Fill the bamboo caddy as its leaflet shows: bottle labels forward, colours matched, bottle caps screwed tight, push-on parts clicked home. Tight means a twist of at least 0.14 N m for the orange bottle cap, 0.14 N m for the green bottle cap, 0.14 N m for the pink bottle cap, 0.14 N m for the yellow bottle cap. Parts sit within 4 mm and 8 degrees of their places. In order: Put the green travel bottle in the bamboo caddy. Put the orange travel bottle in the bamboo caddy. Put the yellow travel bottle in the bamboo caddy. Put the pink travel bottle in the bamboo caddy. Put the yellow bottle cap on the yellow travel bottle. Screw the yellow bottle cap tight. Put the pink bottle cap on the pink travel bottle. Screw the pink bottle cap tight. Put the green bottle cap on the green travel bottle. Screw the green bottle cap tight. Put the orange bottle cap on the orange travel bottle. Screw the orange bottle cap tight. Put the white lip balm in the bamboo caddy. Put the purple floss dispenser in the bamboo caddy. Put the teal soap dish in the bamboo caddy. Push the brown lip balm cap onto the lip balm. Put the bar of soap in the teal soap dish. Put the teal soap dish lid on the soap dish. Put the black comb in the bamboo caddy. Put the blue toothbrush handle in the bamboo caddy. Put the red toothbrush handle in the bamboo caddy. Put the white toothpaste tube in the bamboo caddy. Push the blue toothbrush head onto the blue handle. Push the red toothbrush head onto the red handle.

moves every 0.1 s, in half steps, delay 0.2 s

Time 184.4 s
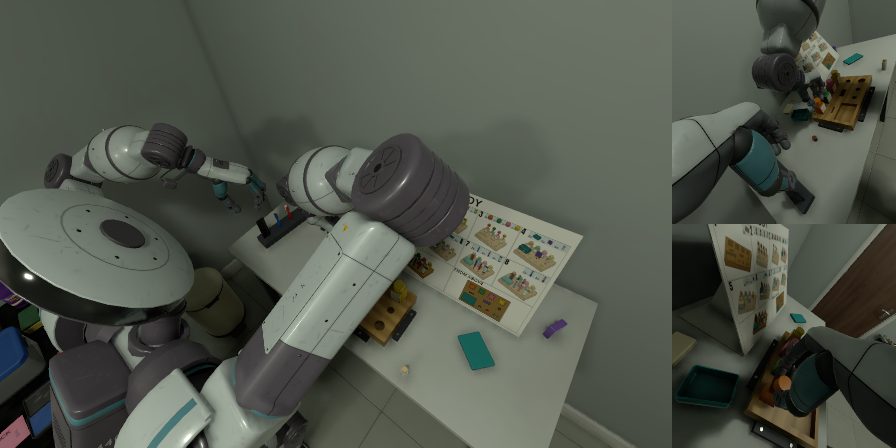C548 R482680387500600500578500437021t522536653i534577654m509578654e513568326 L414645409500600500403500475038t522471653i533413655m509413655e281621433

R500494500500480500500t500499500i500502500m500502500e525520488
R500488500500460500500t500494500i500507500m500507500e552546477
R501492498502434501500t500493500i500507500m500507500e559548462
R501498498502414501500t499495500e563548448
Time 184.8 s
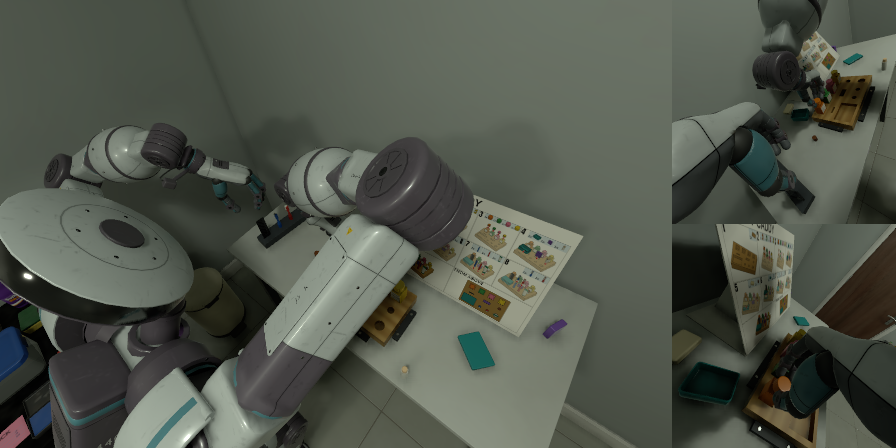C548 R481679387500600499586500449027t522534652i534581654m509581654e518573324 L413645409500600500403500475038t522471653i533413655m509413655e281621433

R498500499503404499500t499499500e566550436
R498500499503402499500t500501501i499501501e575568423
R500500500502400501500t500501501e578578408
R503500499502400501500e575584394
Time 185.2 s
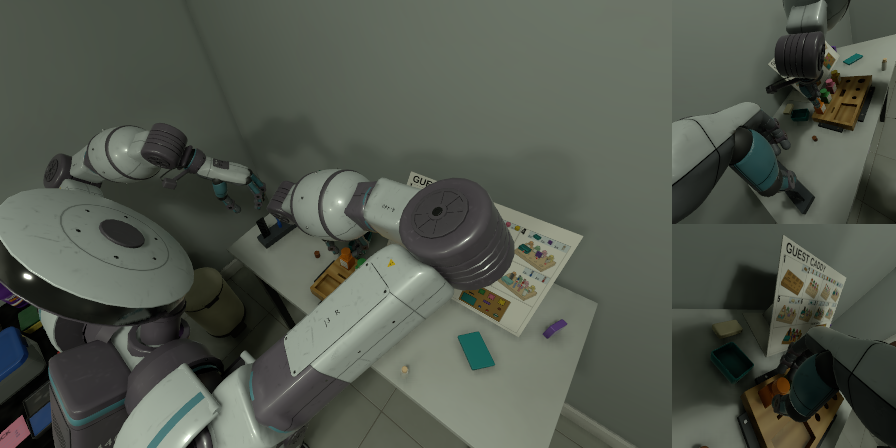C548 R481679387500600499600500510036t521529653i534586654m509586654e531583312 L413645409500600500403500475038t522471653i533413655m509413655e281621433

R503498499504402501500
R501500498503402502500
R499500497503402502500e538546374
R501500498503402502500
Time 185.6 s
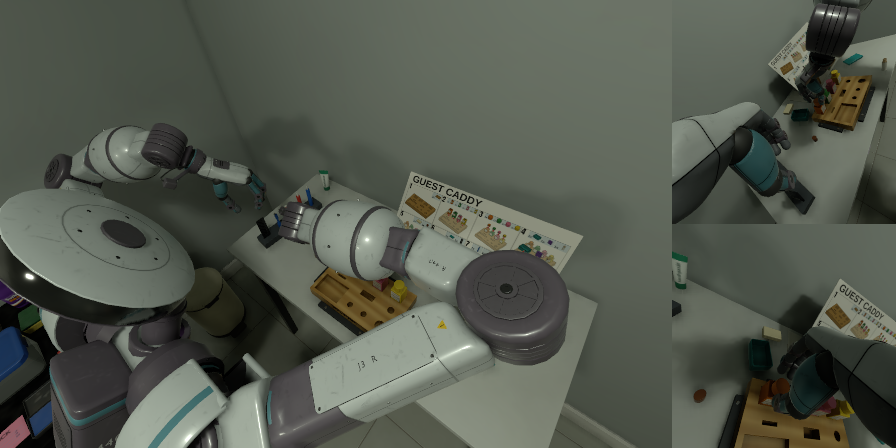C548 R482679387500600499570500571036t522530653i533586655m509586654e544597291 L414645409500600500403500475038t522471653i533413655m509413655e281621433

R501498498503408502500e519534395
R503500499502416504500
R500500500502422504500
R502500501502428504500
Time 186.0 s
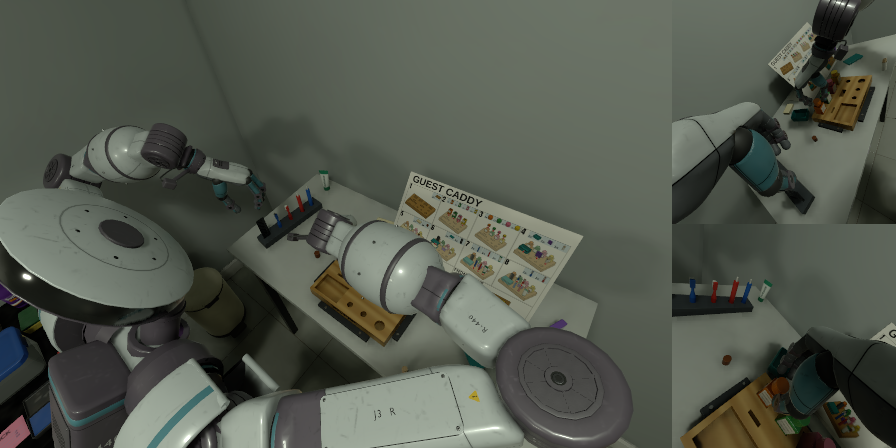C548 R481679387501600499513501599036t522530653i533586655m509586654e548603271 L414645409500600500403500475038t522471653i533413655m509413655e281621433

R502500501502432504500
R503498502501434503500e510550492
R501500503501432503500e516572501
R501502503501432503500e515590517 Le502502501
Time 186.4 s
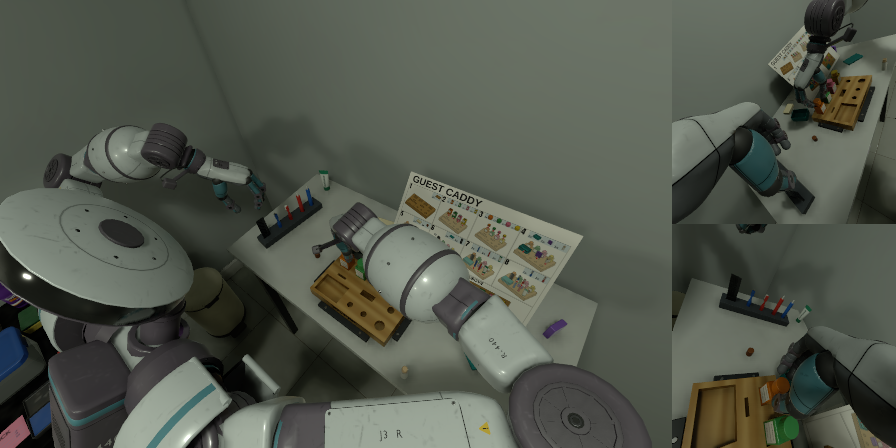C548 R481678387501600500464500593036t522530653i533586655m509586654e550610266 L413645409500600500403500475038t522471653i533413655m509413655e281621433

R502500501501428503500
R502500501499422502500
R499500502499416502500
R498502503499410502500
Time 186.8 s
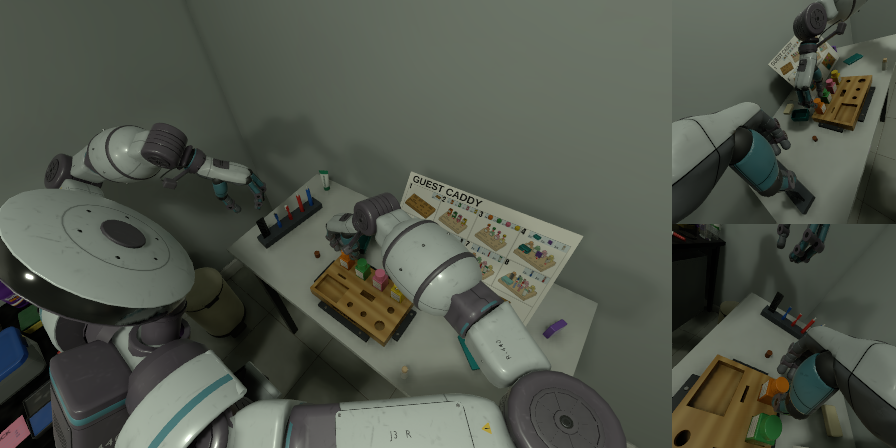C548 R482678387500600501423500564036t522530653i533586655m509586654e552624271 L414645409500600500403500475038t522471653i533413655m509413655e281621433

R498502503499404502500e493526594
R499500502498402499500
R498498503498402499500e481506608
R498500503497402498500
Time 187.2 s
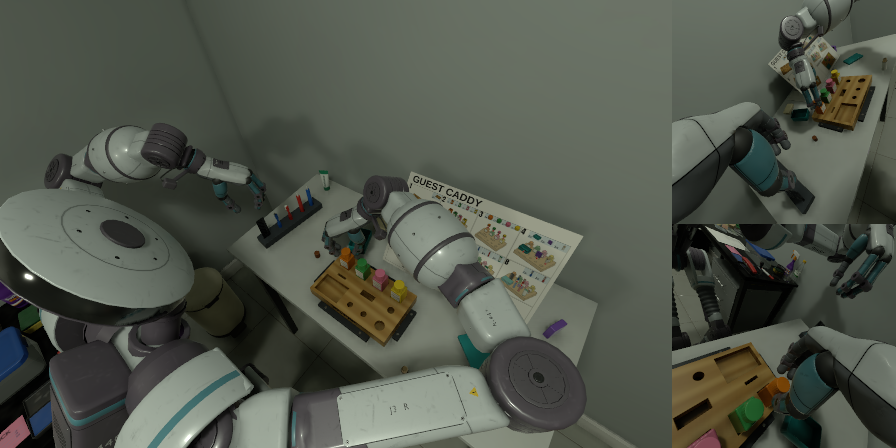C548 R482678387499600502401499512036t522530653i533586655m509586654e552630282 L414645409500600500403500475038t522471653i533413655m509413655e281621433

R498500503497400498500e471486608
R499500502497400498500e469484602
R499498502498402499500e467478589
R496500502499402497500e464448579
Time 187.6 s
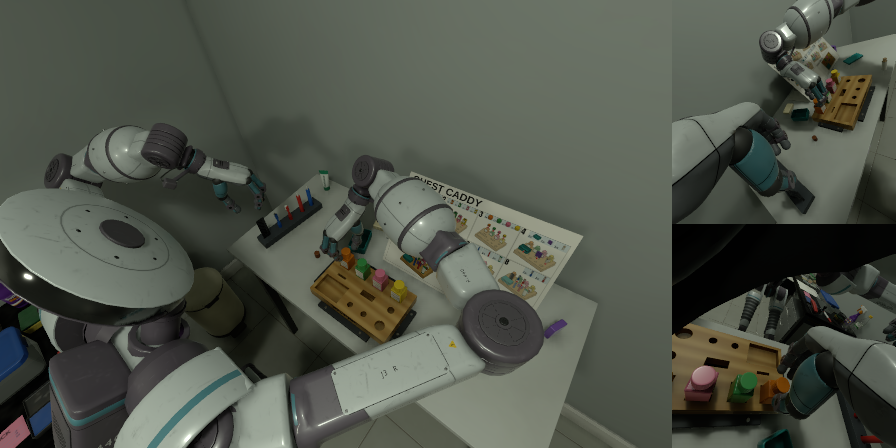C548 R482679387499600501416500446036t522530653i533586655m509586654e548631303 L414645409500600500403500475038t522471653i533413655m509413655e281621433

R496500502499408497500e461414570
R497500501498426496500e464404551
R498500499498450496500e471426533
R500496500499474497500 Le500500500
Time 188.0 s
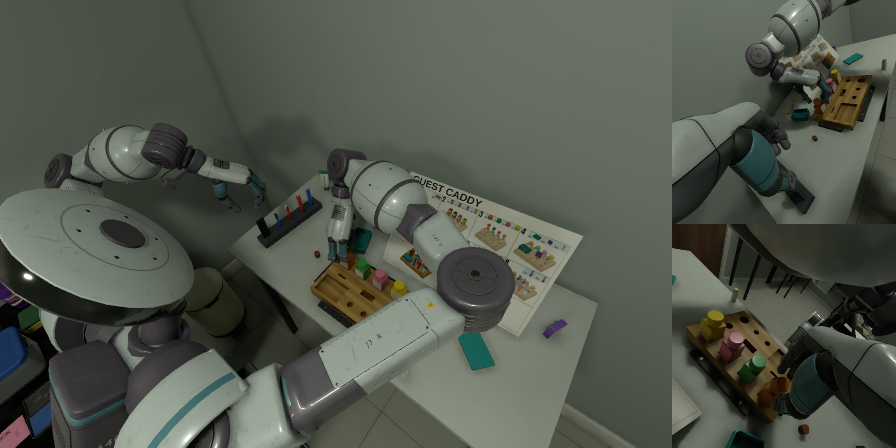C548 R482679387499600501472500404036t522530653i533586655m509586654e539617320 L413645409500600500403500475038t522471653i533413655m509413655e282621433

Re492484509
hold
hold
R500506500t500503500i500496500m500498500e496490502
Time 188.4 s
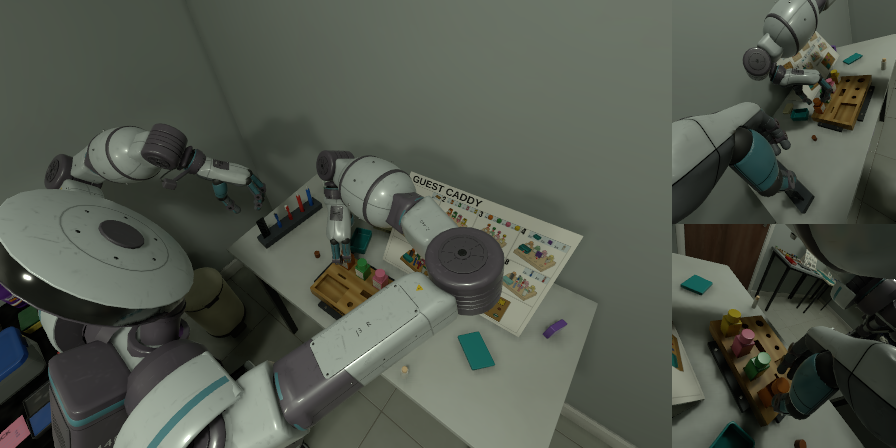C548 R482678387500600500483500401036t522530653i533586655m509586654e537611322 L414645409500600500403500475038t522471653i533413655m509413655e281621433

R500510500t500507500i500493500m500494500e496482499
R500510500t500510500i500493500m500491500e493480503
R502506501t500505500i500494500m500494500e492480504
R501502503t500501500i500494500m500495500
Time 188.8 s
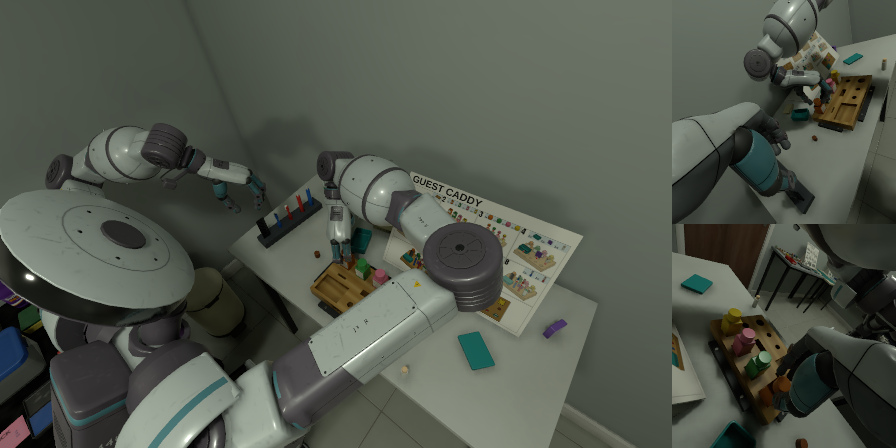C548 R482680387500600500483500401024t522536654i533580655m509581654e536609322 L413645409500600500403500475038t522471653i533413655m509413655e282622433

R500502500500502500500t500504499i500497499m500499499
R500500500500518500500t501510497i500496498m499497498
R502502501500540500500t501515496i499495498m499496498e509502482
R503500499500566500500t501512497i499496499
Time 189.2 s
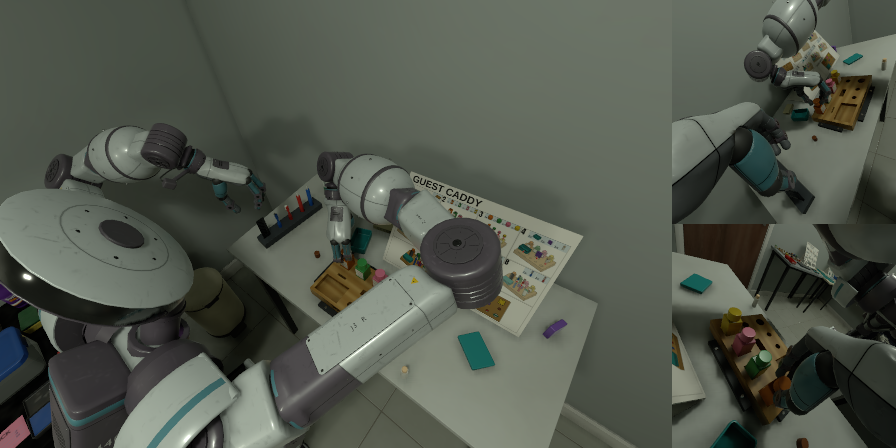C548 R482680388500600500478500402020t522537653i534577655m509579654e536607322 L413645409500600500403500475038t522471653i533413655m509413655e281621433

R503500499500586500500t501510497i499495498
R503500499502596501500t502511497i499494498m500494498
R503500499502600501500t502513497i499493498e535510415
R500500500502600501500t502513496m500493497
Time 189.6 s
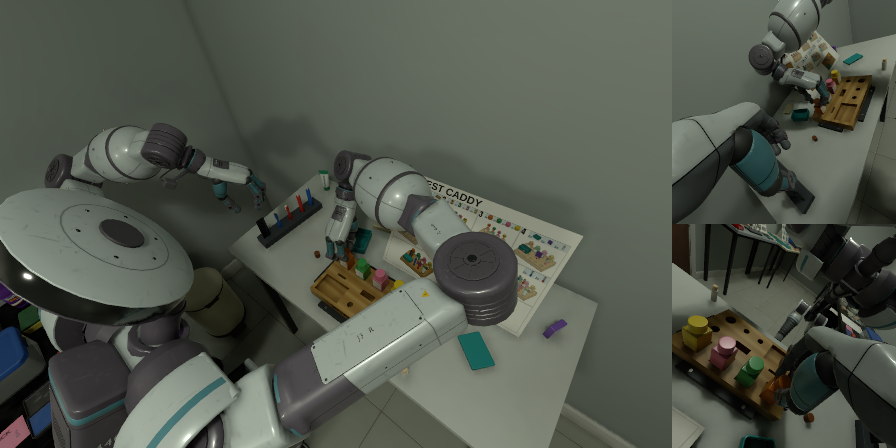C548 R482680388501600500431501428019t521539653i534578654m509579654e541610312 L413645409500600500403500475038t522471653i533413655m509413655e281621433

R500498500501600503500e528494401
R501500498502598504500
R503498499503598502500e518484394
R501500498503598502500e509472400
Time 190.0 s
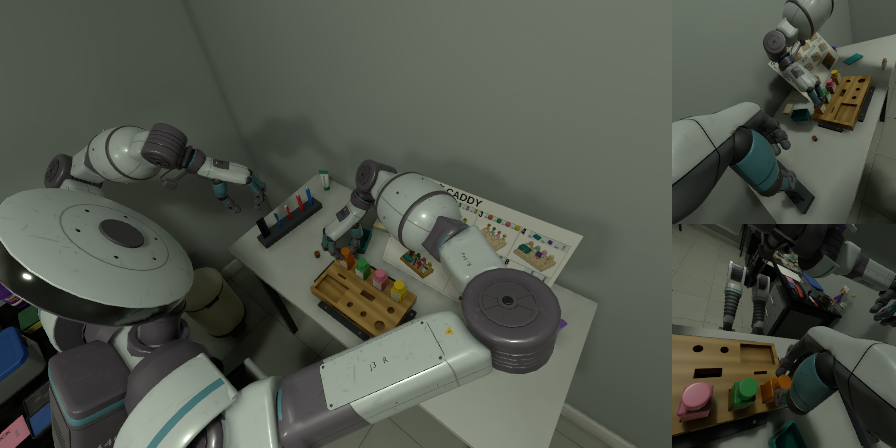C548 R482680388501600499401501489019t522539653i534578655m509579654e547609294 L413645409500600500403500475038t522471653i533413655m509413655e281622433

R500498500503598502500
R498500499504592501500e492448418
R500500500504584501500
R500498500504574501500e473422458
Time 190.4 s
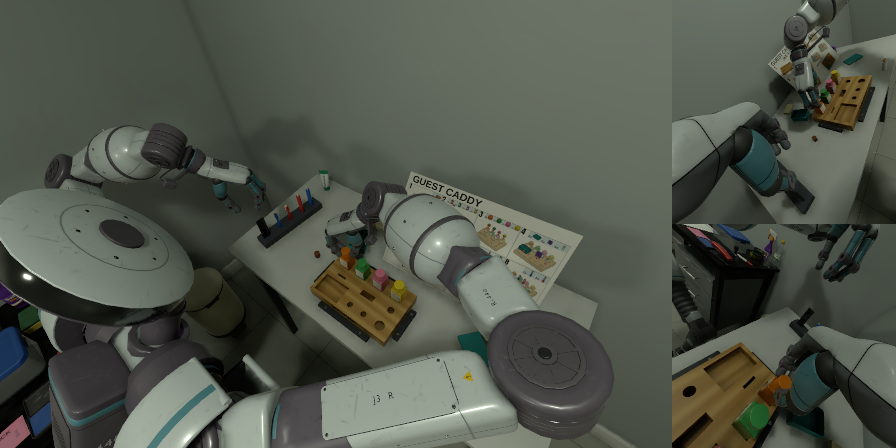C548 R482681387501600499416501554018t522539653i534578655m509578654e547601276 L414645409500600500403500475038t522471653i533413655m509413655e281621433

R500500500502562501500
R498500499503552499500e470428487
R498500499503550499500e475446491
R498500499501550498500e484468494
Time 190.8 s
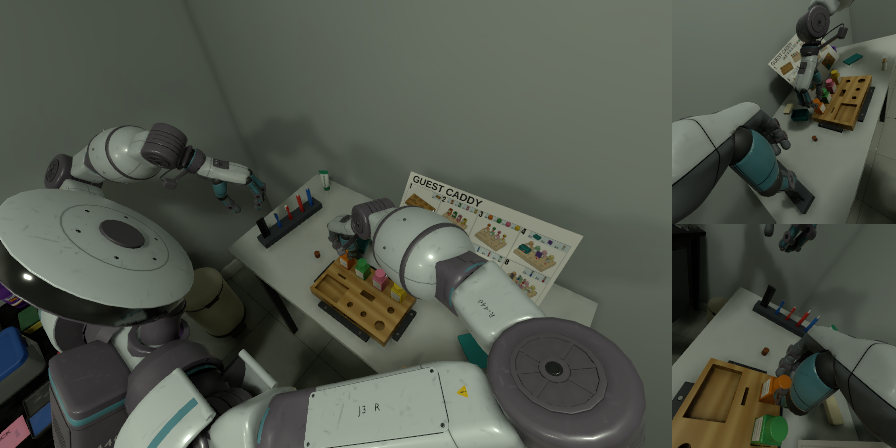C548 R482681387500600499449500586018t522539653i534578655m509578654e541586271 L413645409500600500403500475038t522471653i533413655m509413655e281621433

R498500499500548500500e495492497
R500500500501548498500e508516498
R502500501501550498500e519538501
R500500500500558500500e524554511
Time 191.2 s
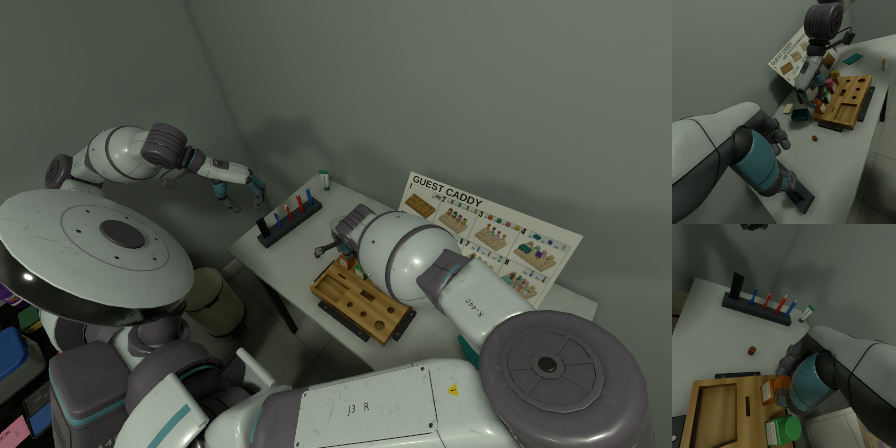C548 R481681387500600499481501598018t522539653i534578655m509579654e540583270 L413645409500600500403500475038t522471653i533413655m509413655e282621433

R499500502500572500500e528566530
R501500503501584498500e526572555
R501502503501592498500e520574583
R499502502501598498500e502546609
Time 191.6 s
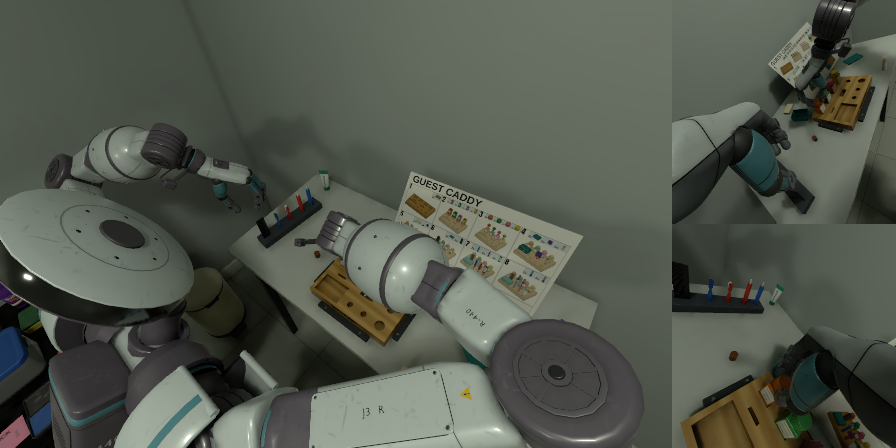C548 R481681387499600500529500596018t522539653i534578655m509579654e545596275 L414645409500600500403500475038t522471653i533413655m509413655e281621433

R497502501499598497500
R497500501498598496500e467480629
R497502501497598498500e455466626
R499502502497600498500i498492497m500494498e448462619
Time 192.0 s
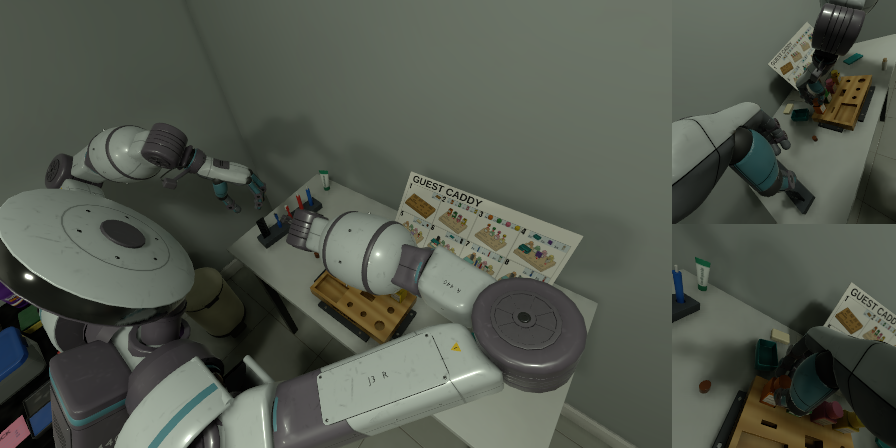C548 R482681387499600502583500555018t522539653i534578655m509579654e544601297 L414645409500600500403500475038t522471653i533413655m509413655e282621433

R500502500495600497500
R498502499494598498500e452476591
R498502499496598499500e442452577
R500502500496588499500e438430557
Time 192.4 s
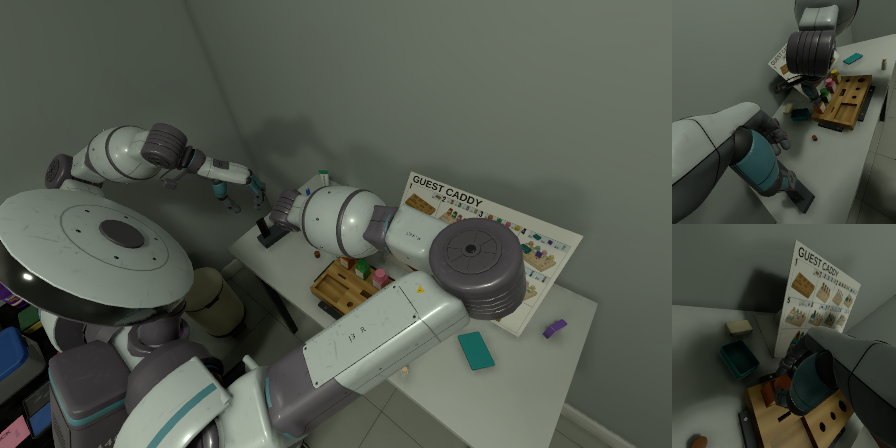C548 R482681387499600502599501489018t522539653i533577654m509578654e535596317 L413645409500600500403500475038t522471653i533413655m509413655e282621433

R497500501496562499500e454446537
R497502501496536499500e440420525
R500502500497526501500e418390518
R500498500498522499500e416394514
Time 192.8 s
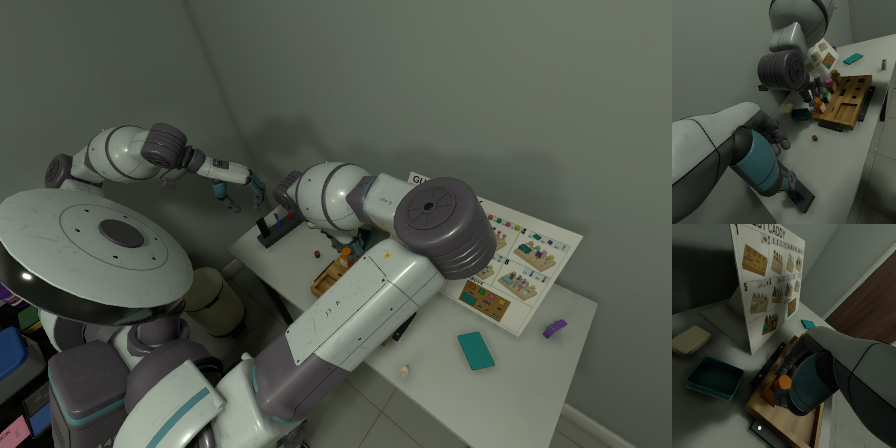C548 R482681388500600501584500445018t521539653i533577654m509578653e524582325 L414645409500600500403500475038t522471653i533413655m509413655e281621433

Re451444508
R503500499499504502500
hold
hold
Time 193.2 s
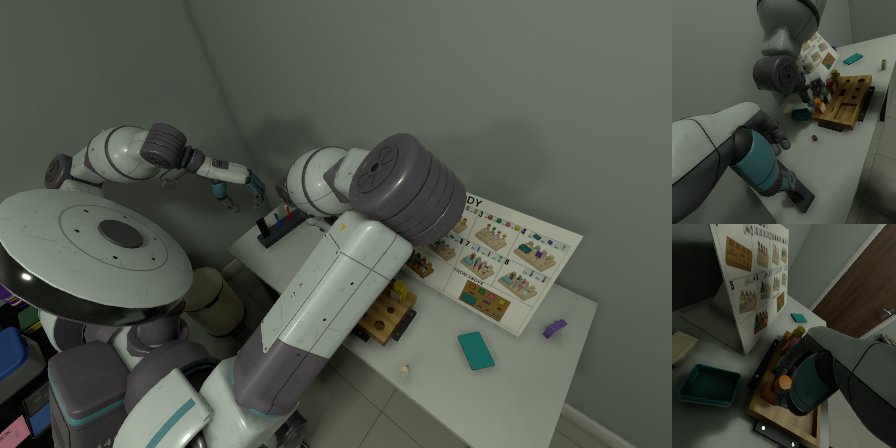C548 R481681387501600500578500437019t521539653i533577654m509578654e513569327 L413645409500600500403500475038t522471653i533413655m509413655e281621433

hold
hold
R499500502t501508498i500496499m500497499
R500498500t500501500i500499500m500499500
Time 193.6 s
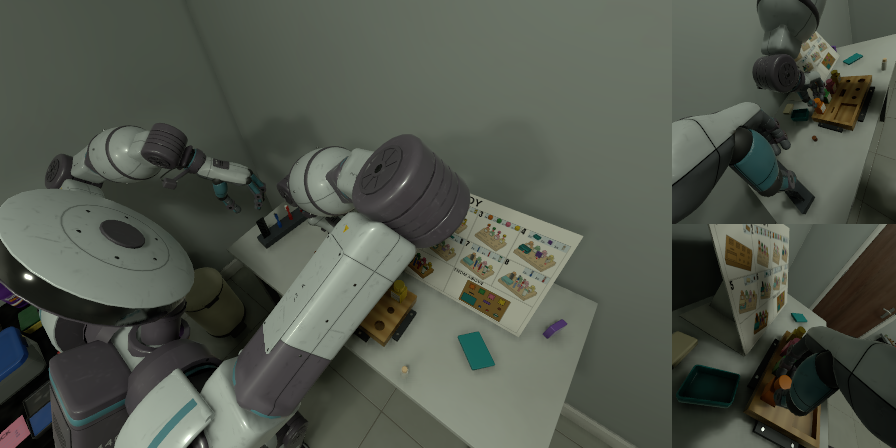C548 R482681387500600500578500437019t522539653i533577654m509578654e513569326 L413645409500600500403500475038t522471653i533413655m509413655e282621433

Rt500499500i500501500m500501500
R500498500
Rt500500499i500501500m500501500
R500498500500496500500t500499500i500501500m500501500
